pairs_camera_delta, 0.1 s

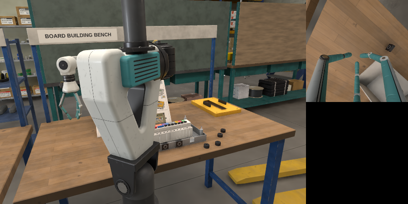R -431 82 1143, 4 95 30, 89 -18 43, 29, tips 0 -27 199, 16 9 199, -15 9 199. Base. Camera 497, -3 -95 -30

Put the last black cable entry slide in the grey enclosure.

position x=-16 y=-16 z=+63 rotation rx=+0.6 ry=-0.2 rz=+0.7 thumb thumb_x=+0 thumb_y=+0 thumb_z=+0 index index_x=+0 index_y=+0 index_z=+0 middle middle_x=+0 middle_y=+0 middle_z=+0 | base forward=+0 left=+0 turn_left=+0.0
